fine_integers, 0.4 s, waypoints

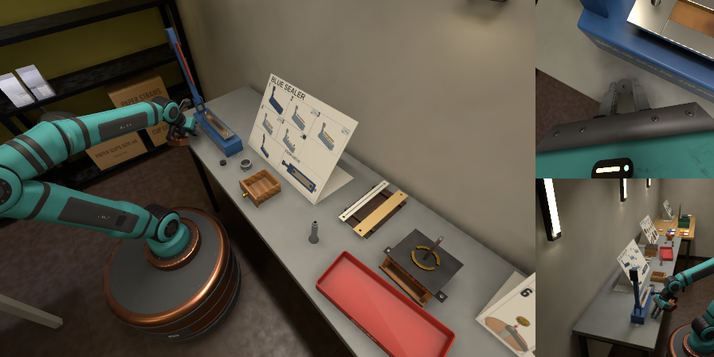R 427 94 19, 47 18 -86, 35 -94 0, 24. Base. Camera -87 -796 710, 50 46 -74, 60 -80 -9
42676,9446,1897,-28982,-5182,-7833,2416,0,0,0

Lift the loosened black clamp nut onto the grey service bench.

42734,9539,1769,-28988,-5183,-7832,6416,11,17,1
